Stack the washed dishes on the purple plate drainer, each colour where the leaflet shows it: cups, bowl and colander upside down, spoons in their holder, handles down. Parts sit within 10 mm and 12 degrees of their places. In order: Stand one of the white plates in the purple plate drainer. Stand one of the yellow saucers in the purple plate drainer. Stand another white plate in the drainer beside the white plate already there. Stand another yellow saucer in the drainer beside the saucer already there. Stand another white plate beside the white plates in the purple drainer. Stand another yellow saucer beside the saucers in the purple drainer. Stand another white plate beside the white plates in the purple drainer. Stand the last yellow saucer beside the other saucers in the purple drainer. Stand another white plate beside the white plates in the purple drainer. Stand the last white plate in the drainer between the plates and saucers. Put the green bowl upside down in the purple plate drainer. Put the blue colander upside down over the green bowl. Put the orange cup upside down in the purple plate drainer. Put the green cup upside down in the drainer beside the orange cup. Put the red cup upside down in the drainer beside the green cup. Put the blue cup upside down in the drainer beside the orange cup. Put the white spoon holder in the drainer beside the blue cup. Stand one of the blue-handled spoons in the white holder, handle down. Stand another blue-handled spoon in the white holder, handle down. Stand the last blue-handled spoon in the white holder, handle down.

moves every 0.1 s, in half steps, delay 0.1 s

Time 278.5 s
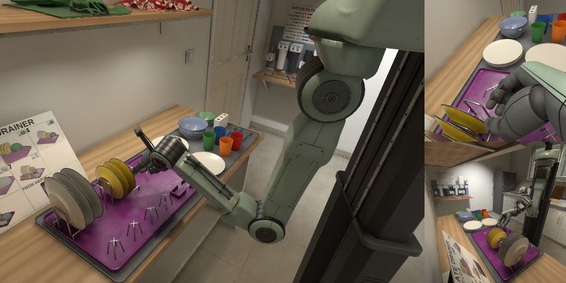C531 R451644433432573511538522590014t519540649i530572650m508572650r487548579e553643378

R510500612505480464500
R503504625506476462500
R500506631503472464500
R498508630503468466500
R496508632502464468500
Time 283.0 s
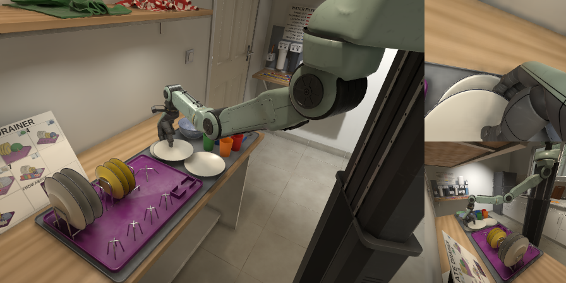C531 R462670518521592466453540578043t519525649i531587649m508587650r487548580e517602444

R485462523509500506500
R493454513511498508500i499500501
R513460497510492512500
R523464486507488514500
R533470478505482513500
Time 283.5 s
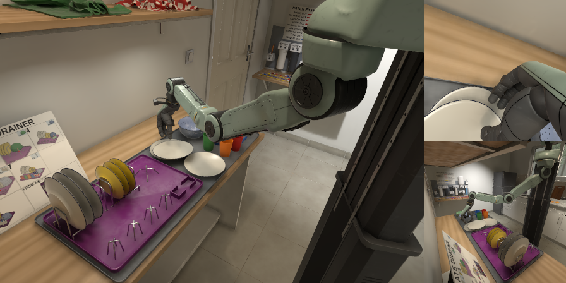C531 R462661522515596474447529579043t519525649i531587650m508587650r487548580e519604444

R547480471503476515500
R557488461503472517500
R560490457502468519500
R567490452506466520500
R574488448512464521500
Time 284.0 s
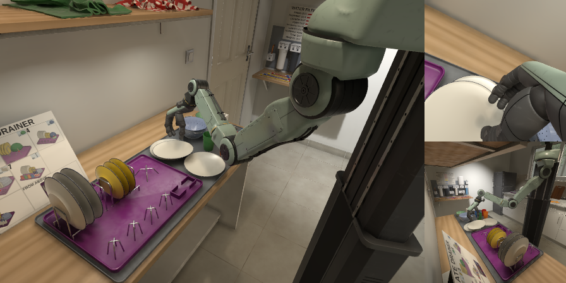C531 R475655512504598483424514564043t519525649i531586650m508587650r487548580e533620434

R579488441516460524500
R587484434521460527500
R590482430525462526500
R571484443520470520500
R544490462514480513500
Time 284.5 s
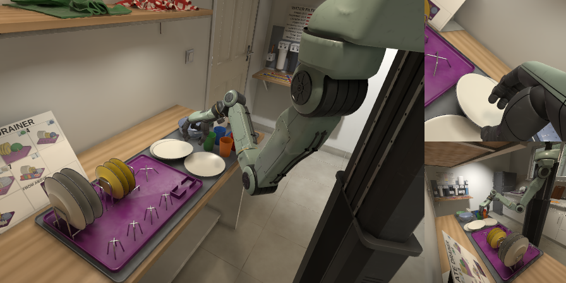C531 R496651496484599503407484533043t519525649i531586650m508587650r487548580e552635416

R520498484
R505500497
R502500500498500500500
hold
R500502498500500502500t501502500i500496500m500498500
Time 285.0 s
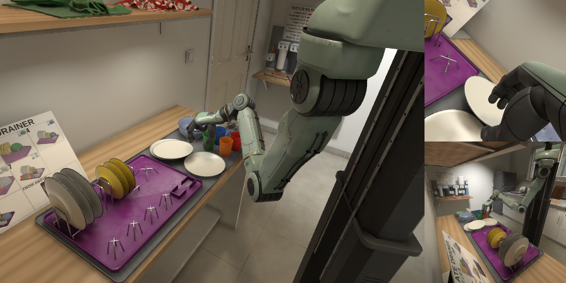C531 R500650493480598506406479527043t519525649i531586650m508587650r487548580e556638410

R498508498502500509500t501505500i500493500m500495500
R496514497505502517500t500505500m500495500
R491524494506504530500t500505500i500494500m500495500
R489534492510508543500t500504500m500495500
R489538492512510549500t500504500m500496500
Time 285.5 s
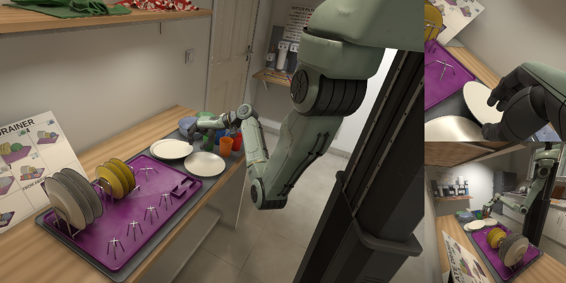C531 R498654492463592511412462527030t519531649i531578651m508581650r487548580e559640404

R491538492512512551500t500502499i500498499m500499499
R493538496511512547500t499500500i500500499m500499500
R492538500509514538500t499500500
R489536504507512528500t500504500i500499500m500497500r500500499
R485530505503506515500t501509498i500496499m500496498r500500497
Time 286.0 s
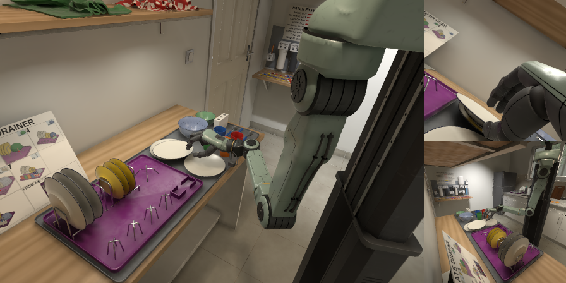C531 R494663492431568525439427530025t519533649i531577650m508578650r487548580e562643388

R482522507501502506500t500501500i500501500m500501500r500500499
R482516507m500501501r500500501
R487512503t500496501i500503501
R491508502
R496504501
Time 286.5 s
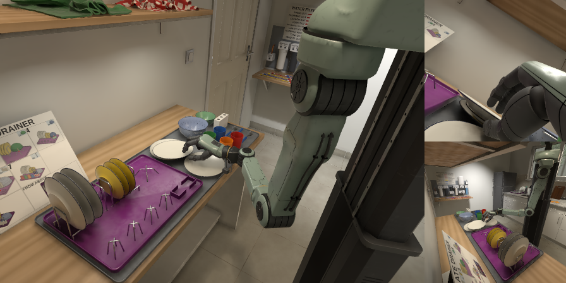C531 R490668494428564526443424530023t519535648i531578650m508577650r487548579e561643389

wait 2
Rt500501500i500499500m500499500
Rt500504500i500496500m500495500
Rt500505500i500495500m500494500
Ri500495500m500494500
Rt500504500i500494500m500494499
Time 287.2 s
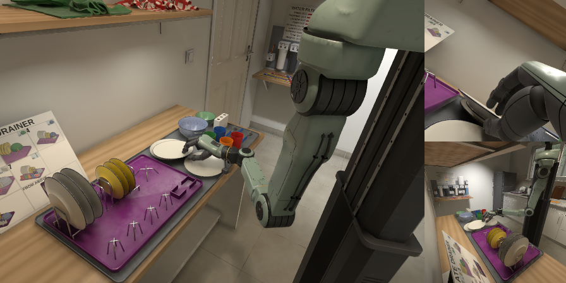C531 R489668494428564527443424530015t520539649i531573650m508572650r487548579e561643390

Rt500504500i500494500m500494499
Rt500504500i500494500m500495500
Rt500504500i500494500m500496500
Rt500504500i500494500m500496500
Rt500504500i500498499m500499500
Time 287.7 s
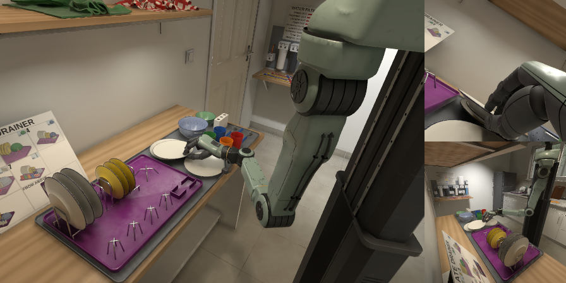C531 R489668494428564527443424530002t520544649i531566651m508565650r487548579e561643390

Rt500507498i499495498m500497498
Rt502518493i498491496m500492495r500500497
Rt503527488i496485494m499487493r500500496
R500492500502500502500
R500480500505500505500t503526488i496484493m498487493r500500496
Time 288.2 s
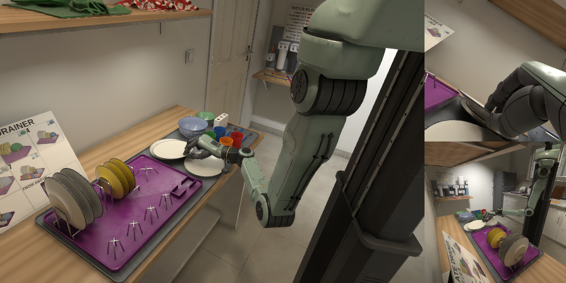C531 R489668494428564527443423530000t520547648i531564650m508563649r487548576e561643390

R500460500508498512500t503526489i497485494
R502440498511498517500r500500497
R502428498514498519500r500501497
R500424498514496523500
R489424492511500525500r500501497
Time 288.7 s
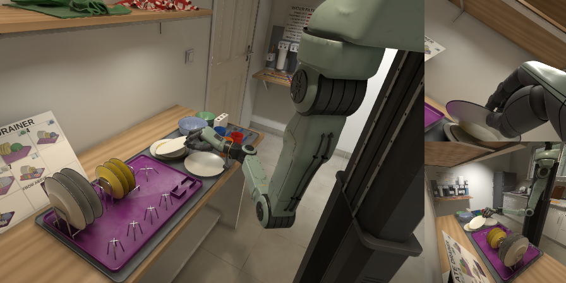C531 R489653494419550531454414521000t519548648i530564650m507563649r487549571e561643389

R475428481505506524500
R459432463495512524500i497484493m500486492r500501498
R445442450487518522500
R440450443483520521500r499502499
R444456442480518518500
